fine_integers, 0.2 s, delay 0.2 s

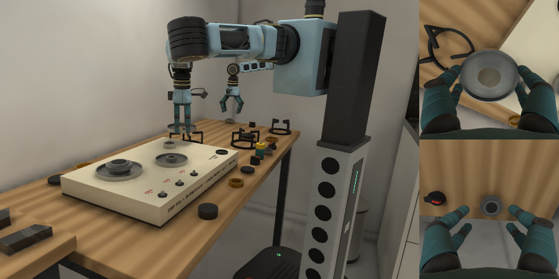R 576 -256 74, 0 0 -100, 94 35 0, 64, tips 18 -41 131, 19 40 131, -19 40 131, -19 -40 131. L 359 311 115, 1 -1 -100, -75 66 -1, 93, tips 19 55 132, 19 -55 133, -19 -56 132, -19 56 132. Base. Camera -399 1010 361, 64 -72 -28, -74 -67 3
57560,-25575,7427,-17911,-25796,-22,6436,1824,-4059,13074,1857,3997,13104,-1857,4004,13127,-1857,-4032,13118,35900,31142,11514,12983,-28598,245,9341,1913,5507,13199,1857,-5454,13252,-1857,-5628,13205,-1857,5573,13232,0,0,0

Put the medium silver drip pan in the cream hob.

57561,-25589,7425,-17910,-25796,-33,6486,1824,-4042,13083,1857,4036,13104,-1857,4043,13127,-1857,-4071,13117,32832,38203,10978,12998,-28574,81,7893,1811,3510,13373,1857,-2457,13352,-1857,-2333,13293,-1857,2450,13376,-1,-1,0
